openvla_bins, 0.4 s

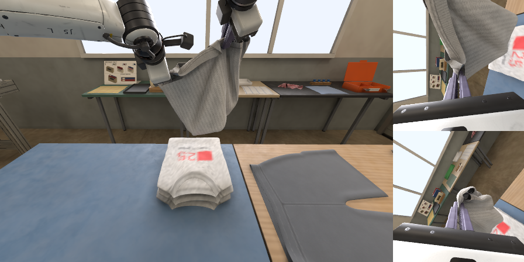R 89 -276 470, -1 -2 100, 38 92 3, 6. L -106 -188 521, -1 -2 100, 26 96 2, 6. Base. Head 0 31. Camera 515, 0 -85 -52

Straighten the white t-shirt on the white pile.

128 138 135 128 128 139 12 126 126 128 128 128 135 11 128 128 128 128 128
